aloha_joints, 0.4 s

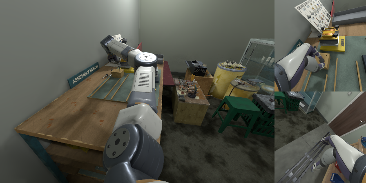R joints 96 15 -73 84 -120 94 -117, 625 1 110, 0 0 -100, 100 0 0, 96, tips 15 -12 123, 21 106 124, 4 106 125, -13 107 122, -28 104 102. L joints 125 69 54 53 -68 -68 -18, 24 941 108, 30 12 -95, 27 -96 -4, 6, tips 15 -32 124, 15 -61 126, 6 -45 63, -10 -43 56, -22 -42 50. Torso joints 507. Base. Head 83 31. Camera 61 89 391, 10 85 -52, 99 -12 0
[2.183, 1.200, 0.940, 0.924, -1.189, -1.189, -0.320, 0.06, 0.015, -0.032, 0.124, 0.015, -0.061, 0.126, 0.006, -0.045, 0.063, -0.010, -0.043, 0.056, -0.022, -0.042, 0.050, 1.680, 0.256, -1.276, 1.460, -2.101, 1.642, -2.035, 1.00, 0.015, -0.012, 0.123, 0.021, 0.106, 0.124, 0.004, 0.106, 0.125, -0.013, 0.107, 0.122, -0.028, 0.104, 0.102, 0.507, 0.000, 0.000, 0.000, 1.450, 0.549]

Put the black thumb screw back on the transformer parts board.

[2.136, 1.195, 1.049, 0.960, -1.200, -1.141, -0.365, 0.00, 0.016, -0.044, 0.120, 0.017, -0.048, 0.122, 0.006, -0.045, 0.063, -0.010, -0.043, 0.056, -0.022, -0.042, 0.051, 1.680, 0.256, -1.276, 1.460, -2.101, 1.641, -2.035, 1.00, 0.015, -0.012, 0.123, 0.021, 0.106, 0.124, 0.004, 0.106, 0.125, -0.013, 0.107, 0.122, -0.028, 0.104, 0.102, 0.507, 0.000, 0.000, 0.000, 1.449, 0.549]
